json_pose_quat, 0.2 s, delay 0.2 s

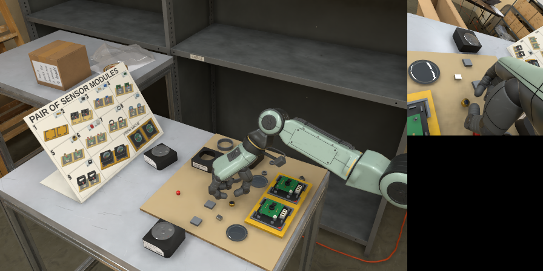R 646 -82 35, -1 0 -100, 87 50 -1, 7, tips 22 38 129, 24 75 131, 8 53 89, -13 49 79. Base. Camera 416 696 829, 30 -76 -58, -94 -34 -3
{"arm": {"position": [0.646, -0.082, 0.035], "rotation": [0.004, -0.502, -0.865, 0.002], "gripper": 0.007, "thumb": [0.022, 0.038, 0.129], "index": [0.024, 0.075, 0.131], "middle": [0.008, 0.053, 0.089], "ring": [-0.013, 0.049, 0.079]}, "base": [0.000, 0.000, 0.000]}

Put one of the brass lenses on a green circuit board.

{"arm": {"position": [0.646, -0.082, 0.032], "rotation": [0.000, -0.502, -0.865, -0.002], "index": [0.023, 0.075, 0.131], "middle": [0.007, 0.052, 0.089], "ring": [-0.013, 0.048, 0.079]}}
